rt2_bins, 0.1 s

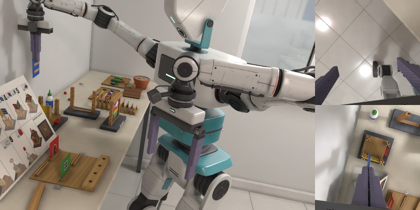R 490 -518 311, 0 1 -100, -80 59 0, 1. L 380 290 254, 0 0 -100, 14 -99 0, 128. Base. Camera 854 774 675, -60 -71 -37, -80 59 15

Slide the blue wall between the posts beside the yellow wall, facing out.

0 127 123 113 128 128 121 255 128 128 128 128 128 128 0 128 128 128
